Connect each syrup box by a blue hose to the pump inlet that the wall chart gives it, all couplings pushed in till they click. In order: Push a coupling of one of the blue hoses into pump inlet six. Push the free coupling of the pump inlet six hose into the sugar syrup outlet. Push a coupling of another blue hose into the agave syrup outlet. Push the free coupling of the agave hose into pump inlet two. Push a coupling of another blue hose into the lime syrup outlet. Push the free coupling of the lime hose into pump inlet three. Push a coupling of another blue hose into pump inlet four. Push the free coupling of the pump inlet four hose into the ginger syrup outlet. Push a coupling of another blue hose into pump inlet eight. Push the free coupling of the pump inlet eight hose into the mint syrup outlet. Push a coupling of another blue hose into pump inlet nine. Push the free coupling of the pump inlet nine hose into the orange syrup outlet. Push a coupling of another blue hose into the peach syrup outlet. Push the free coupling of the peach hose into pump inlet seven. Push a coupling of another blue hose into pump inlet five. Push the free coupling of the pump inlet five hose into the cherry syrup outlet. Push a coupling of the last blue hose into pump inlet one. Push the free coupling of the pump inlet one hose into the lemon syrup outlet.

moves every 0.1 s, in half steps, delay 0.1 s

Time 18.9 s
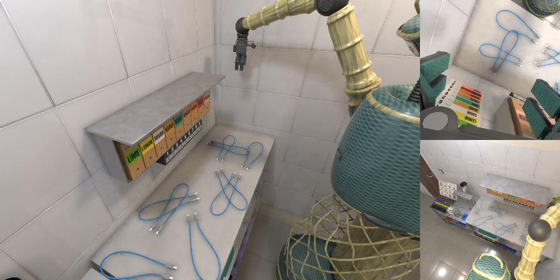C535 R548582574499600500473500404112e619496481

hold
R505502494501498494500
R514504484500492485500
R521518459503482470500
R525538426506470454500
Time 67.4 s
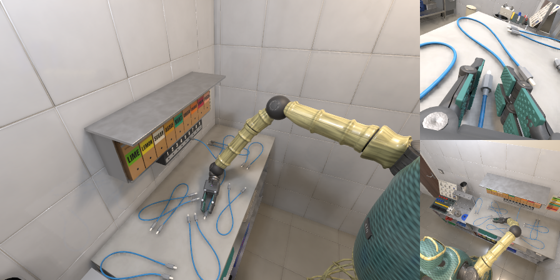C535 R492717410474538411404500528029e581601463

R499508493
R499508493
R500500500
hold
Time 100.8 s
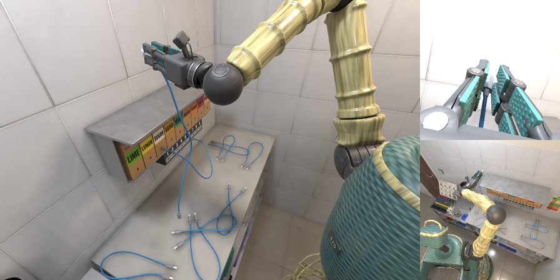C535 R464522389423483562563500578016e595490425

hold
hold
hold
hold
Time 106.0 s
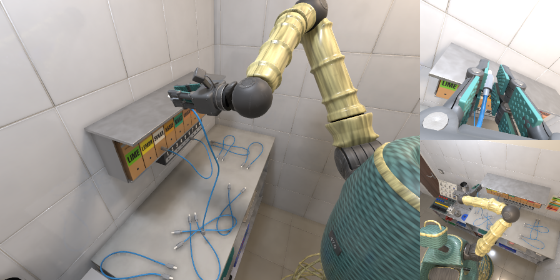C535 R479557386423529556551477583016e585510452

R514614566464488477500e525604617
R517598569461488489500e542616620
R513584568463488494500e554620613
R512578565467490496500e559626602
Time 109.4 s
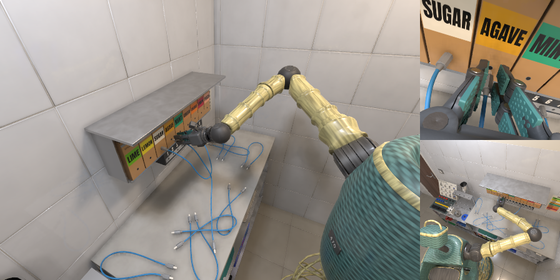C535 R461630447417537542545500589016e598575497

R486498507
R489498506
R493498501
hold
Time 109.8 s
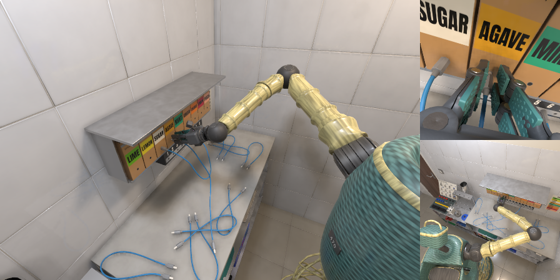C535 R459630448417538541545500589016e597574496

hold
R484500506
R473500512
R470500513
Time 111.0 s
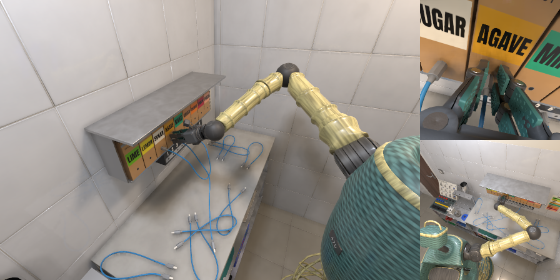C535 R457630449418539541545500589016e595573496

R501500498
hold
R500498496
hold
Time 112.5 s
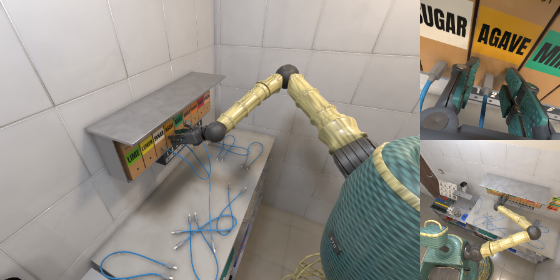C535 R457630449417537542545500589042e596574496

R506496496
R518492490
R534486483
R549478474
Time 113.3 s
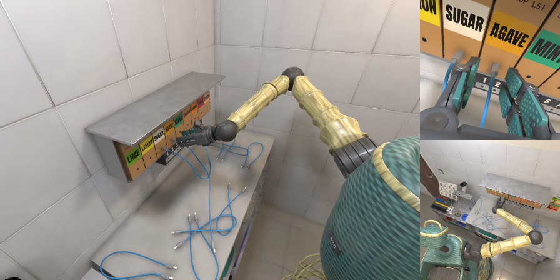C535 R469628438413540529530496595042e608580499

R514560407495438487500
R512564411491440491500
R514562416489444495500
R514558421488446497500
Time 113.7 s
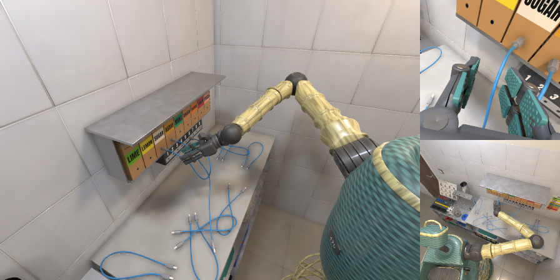C535 R472641419413548490487499599042e611587501

R516558428491446500500
R517562433495446502500e476496495
R521564435498446504500e461484493
R524566438503444503500e438454482
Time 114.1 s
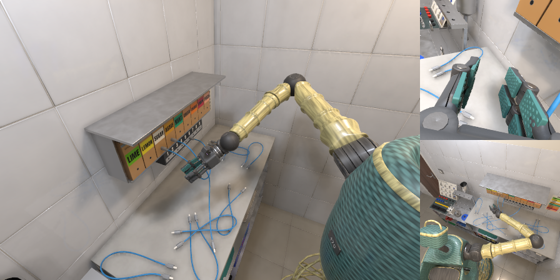C535 R476654404424546455451503587042e607586500

R528568440507442503500e411422468
R530572445511442505500e389406454
R535576448514440502500e375410442
R537580453516440499500e364424431
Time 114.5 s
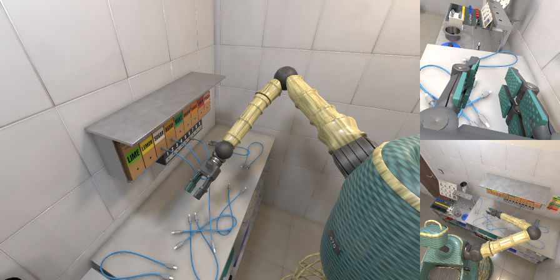C535 R482669392447548430419496559042e586570492

R542584457517438497500
R545592459513434495500
R547598460510432492500
R545592464505440489500e353502397
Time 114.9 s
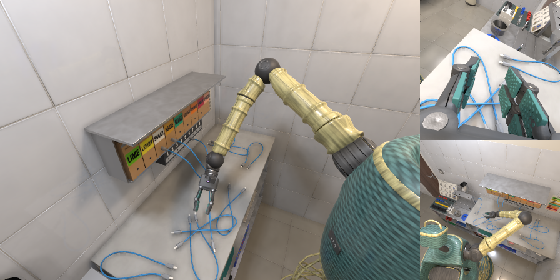C535 R492688383484557419401493514042e554562474

R537578467498452490500e371514401
R527554475494466493500e402516417
R516534483495480496500e434510439
R507516490499492497500e464504464
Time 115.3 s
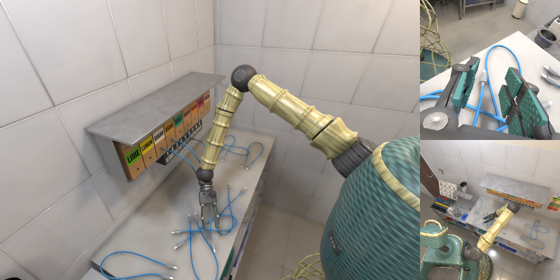C535 R498703376515555418402499482042e533565457

R502506496e487500485
R500500500500500500500
hold
R500500500500500500472
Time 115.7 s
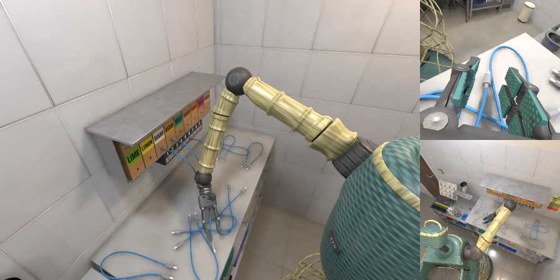C535 R499704376517555418402500480042e531565455

R501504498
R501508498502500501500
R500510500
R498510499502500501500
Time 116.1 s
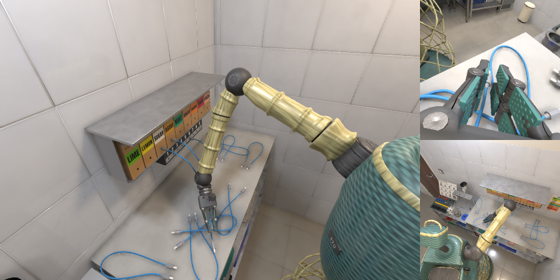C535 R499706376517555418402500480014e530566455

R498510499
R498510499502500501500
R500510500
R500512500504500500500
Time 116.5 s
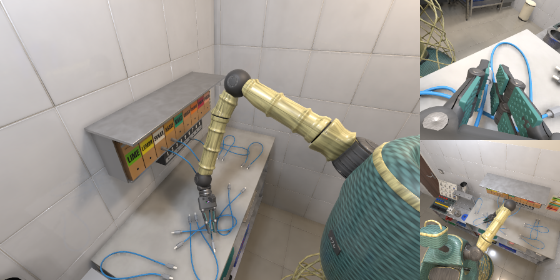C535 R498708376516556419402500480014e530568454

R497512501
R497510501502498501500
R497510501502498501500
R497512501504500502500
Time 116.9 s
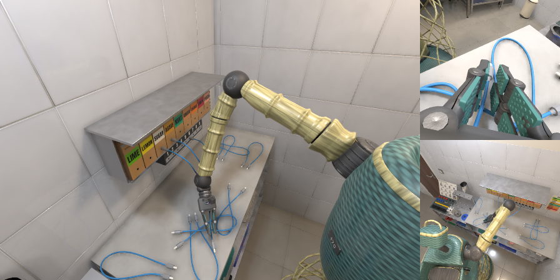C535 R498711376517558420402500479014e528569453

R500512500
R500510500502500501500
R498510499
R498510499503500499500
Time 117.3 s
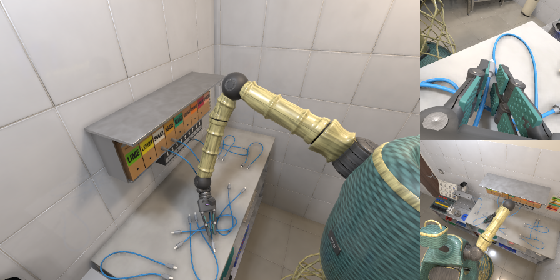C535 R498713377517559421402499479014e527570452

R500510500
R500510500502500501500
R501512498
R500510496502500501500
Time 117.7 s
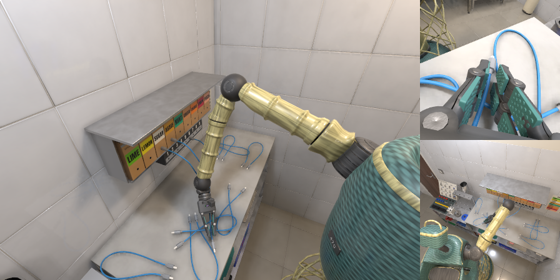C535 R498716377517560422402500479014e526571452

R500510496
R500508496
hold
R500500500
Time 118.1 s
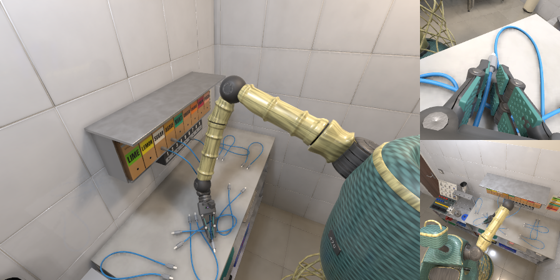C535 R498718376517561422402500479014e525573451

R501500498
hold
hold
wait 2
R501498498500500500536
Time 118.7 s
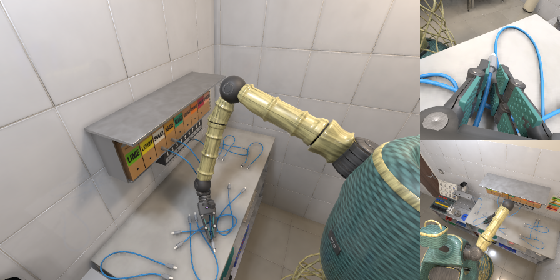C535 R498718376517561422402500479014e525572451

hold
hold
R500498500
hold
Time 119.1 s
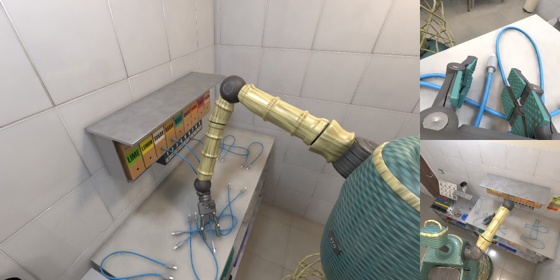C535 R498717376517561422402500479050e525572451

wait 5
R502498496
hold
hold
hold
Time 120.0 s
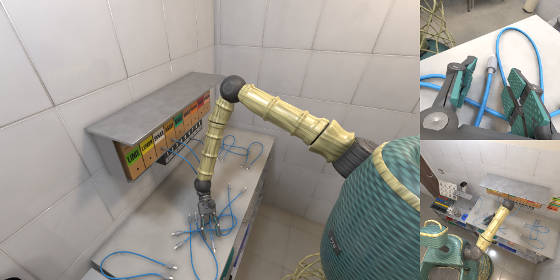C535 R498717376517561422402500479050e525572451

R503502484500498500476
R507502466
R508502458501500498500
R509500462
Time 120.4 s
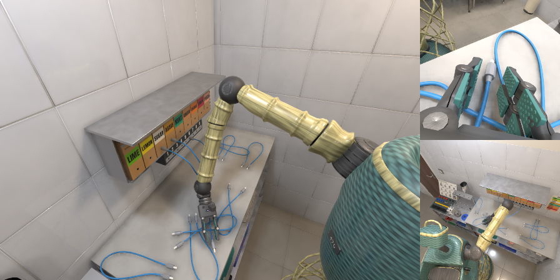C535 R499717370517561423402500478026e523573449

R506500477
hold
hold
hold
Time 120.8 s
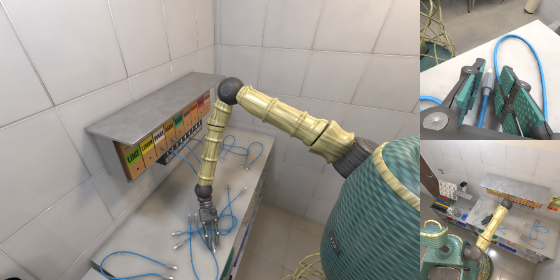C535 R500717367517561423402501479026e522573448

R501500498500500500474
hold
hold
hold
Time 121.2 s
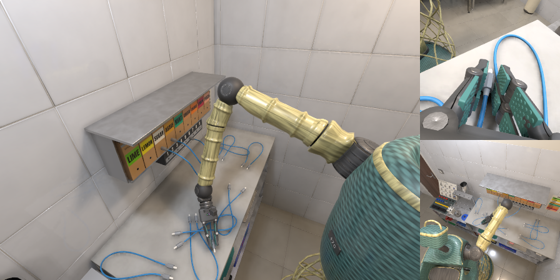C535 R500717367517561422402501479017e522573448

hold
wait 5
R503498499
R513486495500502500500
R527468488500506496500
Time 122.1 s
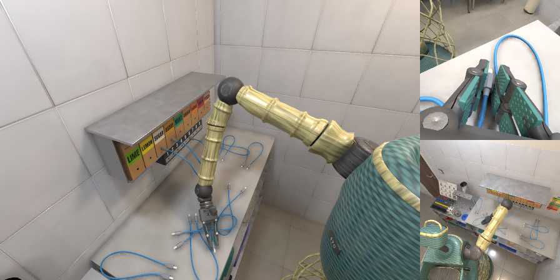C535 R501716367517561422402501479016e523572449

R552438487500520487500
R570414492498534479500
R572402516495544478500e594426563
R564402538490550478500e620434579
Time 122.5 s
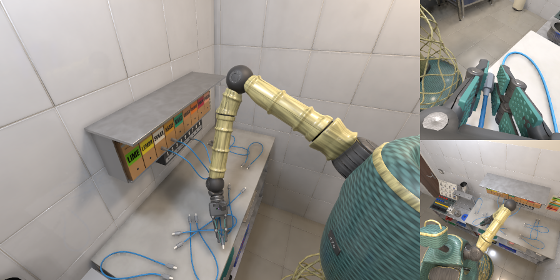C535 R514700366506558419401513502016e538559459

R545412560485554480500e633446583
R524426582481556485500e634456573
R507436596480560486500e631462560
R492446604478562486500e618466545
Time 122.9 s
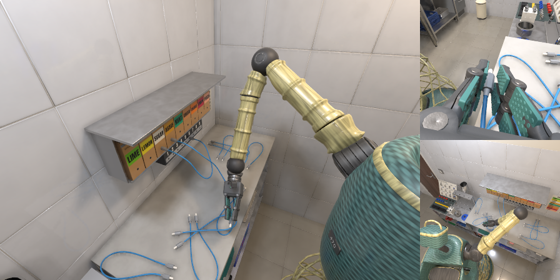C535 R520683383477548416413528540016e567548475

R479454609479564488500e591462522
R469464607483562488500e579468514
R461470599489560486500e562468504
R463478586494550489500e547470499
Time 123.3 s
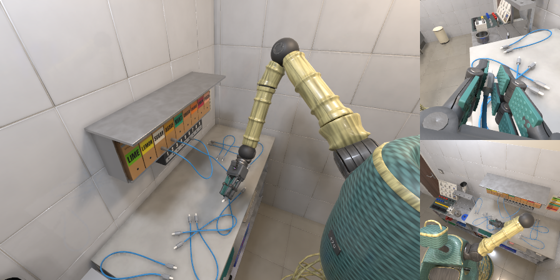C535 R515674405445542428442543569016e585541478

R464482574501542489500
R464486563503538488500
R464486560505536489500e498458471
R462486559509536489500e452436436
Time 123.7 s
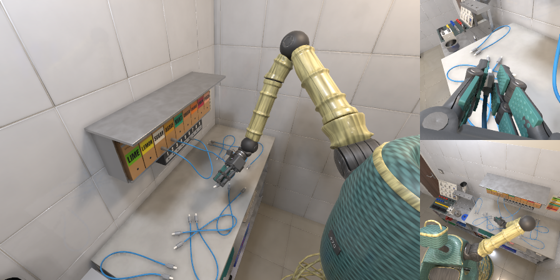C535 R508671419430547446468547582016e590534476

R457486555516534490500e426426411
R452488551519532491500e431436415
R452488553521532492500
R450486556524532496500
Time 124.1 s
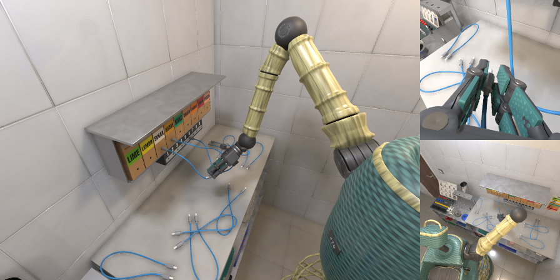C535 R499668431424558470492538592016e577520459

R446488555528532497500
R439490551530534501500
R432490548531532503500e386482369
R432490548532530508500e388500374
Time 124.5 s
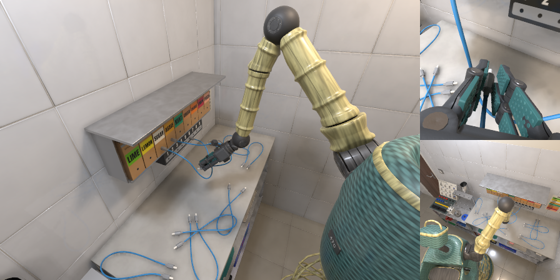C535 R487666442421561500515519597016e557513435

R431492550532530512500
R427494548529530518500e375538361
R424496542526528521500e370558348
R425498534521524521500e381570353
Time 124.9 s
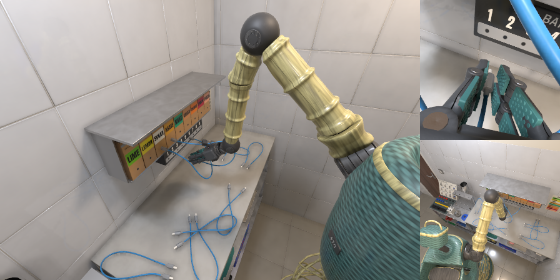C535 R473665453418550529535503594016e532520408

R433498526516518518500e403572372
R451498519511512514500e433560406
R468500512507508510500e461540442
R482500505e480522471
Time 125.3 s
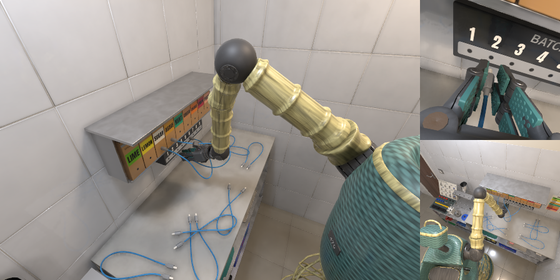C535 R462665458417539541544500590016e518532388

hold
hold
hold
hold
R496500498
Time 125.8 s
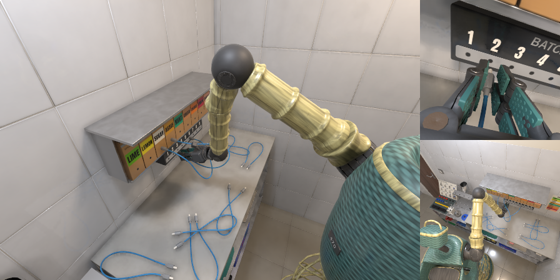C535 R461665458417538541545500590016e517533387

R486498502503500503500e485520475
R476498504504500506500e472536452
R473500505e474534455
R478500505e483524466
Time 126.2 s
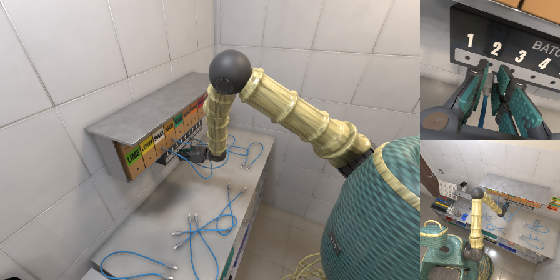C535 R458665459416535541544500590016e513538380

R483500508e488518474
R488500508e489518477
R489500504e493512486
hold
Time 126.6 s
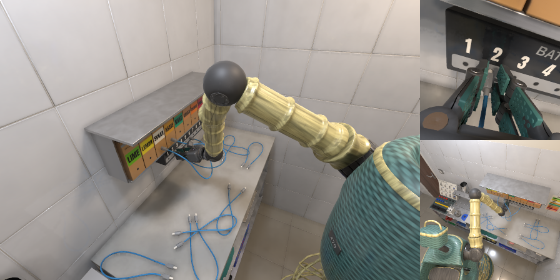C535 R455665460416535541544500590016e510541376

hold
hold
R483500508
R473500512
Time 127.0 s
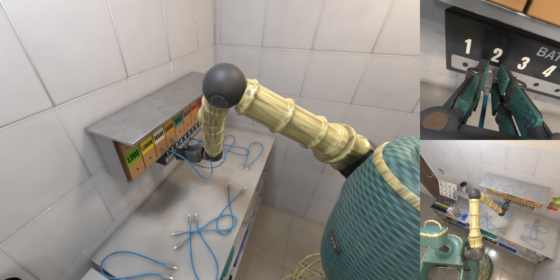C535 R455665460416535542545500590016e510542376

R468498512
R465498515
R465502515
R470502513
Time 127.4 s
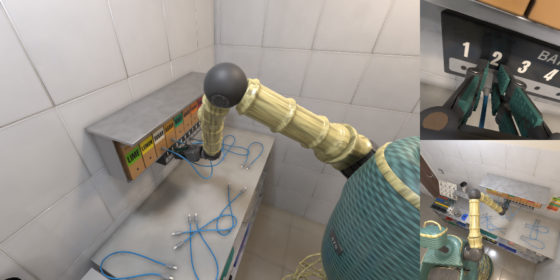C535 R453665462416536541544500590016e510542376

R470502513
R473502512
R481502507
R490502502e501500503
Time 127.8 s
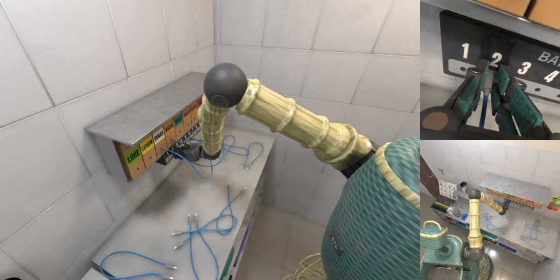C535 R453665462416536541544500590016e510542376

R496502498e501498503
R499502497500500500500
R500502496
hold
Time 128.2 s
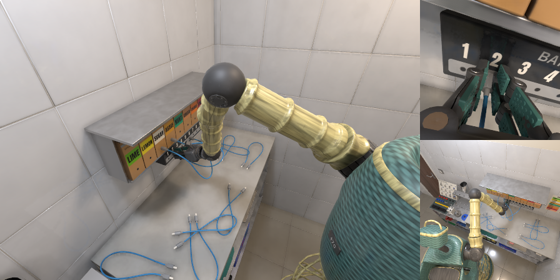C535 R453665462416535542545500589016e510541376

hold
R500500500500500500500
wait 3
R501500498500500500526
hold
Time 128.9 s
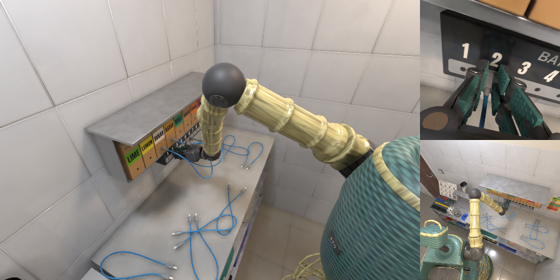C535 R453665462416535542545500590017e510541376

hold
hold
hold
R506498496
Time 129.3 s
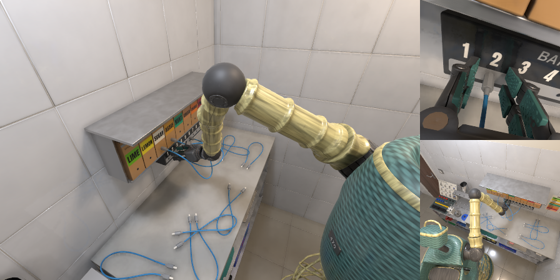C535 R453665461416535542545500589042e510541376

R518494490
R535486481
R549480474e516472485
R557480471491514500500
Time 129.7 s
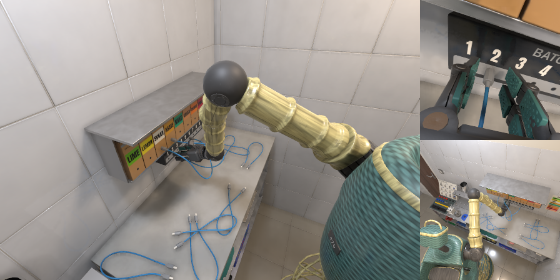C535 R460662458416535542545500589043e512538373

R559486472475536502500
R555490472466550506500e538444469
R552494473465554510500
R548500476463556514500
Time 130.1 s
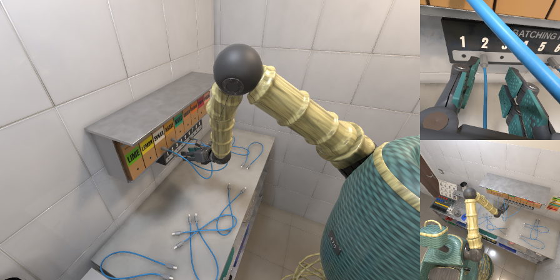C535 R472660452431542558570520569042e520527367

R547504475461556517500e531466475
R545508474462558520500e528468482
R543508474461560524500
R542510471461560528500
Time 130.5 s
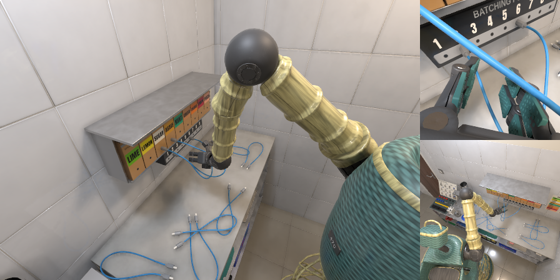C535 R482661446451552570585547525042e526520363

R542512471460560530500e527470508
R539512472459560532500e530468527
R538514471458558534500e528468539
R535516468458558534500e529468553
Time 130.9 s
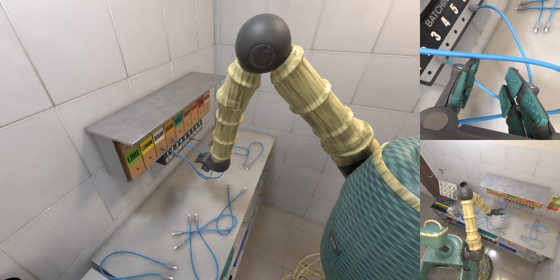C535 R490664440468564570570565472042e532514368

R531518466458558534500
R527520466457556535500
R525520465457556535500
R523520464455556535500e541482616
